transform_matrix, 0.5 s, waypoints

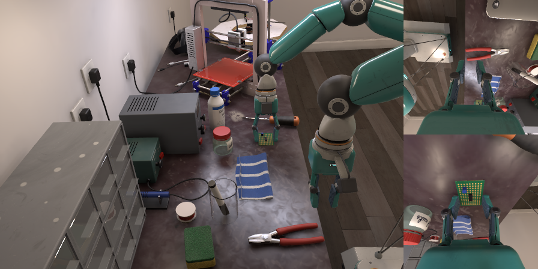R 609 -208 16, 0 26 -97, -100 0 0, 49. L 522 215 157, 0 0 -100, 100 2 0, 24. Camera 680 737 680, 12 -82 -56, -99 -9 -9
right matrix: 0.003 -1.000 -0.001 0.609 -0.965 -0.003 0.262 -0.208 -0.262 0.000 -0.965 0.016; gripper: 0.049
left matrix: -0.020 1.000 0.003 0.522 1.000 0.020 0.000 0.215 0.000 0.003 -1.000 0.157; gripper: 0.024

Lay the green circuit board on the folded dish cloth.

right matrix: 0.002 -1.000 -0.004 0.621 -0.965 -0.003 0.261 -0.164 -0.261 0.003 -0.965 0.056; gripper: 0.047
left matrix: -0.020 1.000 0.003 0.522 1.000 0.020 0.001 0.215 0.001 0.003 -1.000 0.157
